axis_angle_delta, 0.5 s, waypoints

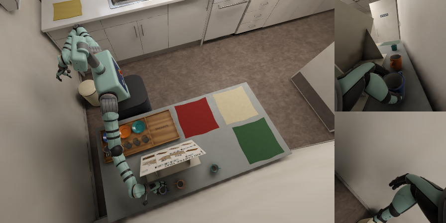R 399 -292 977, 0 1 -100, 100 0 0, 72, tips 13 -3 105, 18 81 105, 3 82 106. L -85 824 885, -30 51 -81, 91 40 -9, 49, tips 14 -13 105, 18 -78 107, 3 -71 106. Base. Camera -167 765 2066, -13 -38 -92, -93 35 -2

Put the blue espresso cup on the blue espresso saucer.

right position: 0.1 0.0 0.0; rotation: -0.83 0.55 0.11 0.4; gripper: 7.2; thumb: 0.0 0.0 0.0; index: 0.0 0.0 0.0; middle: 0.0 0.0 0.0
left position: 4.2 -0.3 2.8; rotation: 0.19 -0.25 0.95 0.5; gripper: 3.4; thumb: 0.0 -1.5 -0.2; index: 0.0 0.4 0.0; middle: 0.0 1.0 -0.2
base: 0.0 0.0 -0.1
